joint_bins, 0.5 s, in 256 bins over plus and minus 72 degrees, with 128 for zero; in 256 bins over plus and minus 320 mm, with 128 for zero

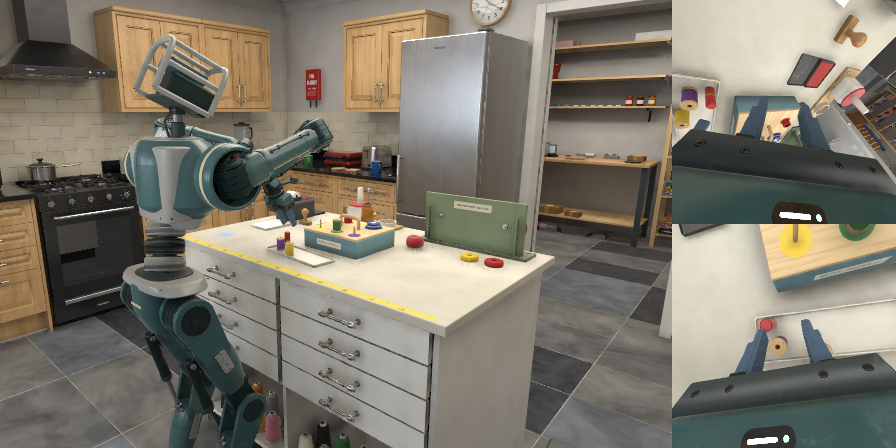R joints 110 6 -118 105 -104 66 104, 455 19 112, 44 -2 -90, -1 -100 2, 46. L joints 121 51 -124 108 -91 46 155, 544 198 199, 50 -26 -83, 87 19 46, 40. Torso joints 444. Base. Camera -676 -1271 512, 71 66 -23, 68 -73 0

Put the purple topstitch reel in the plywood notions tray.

124 124 131 122 138 127 120 106 128 128 128 128 128 128 128 94 128 128 128 128
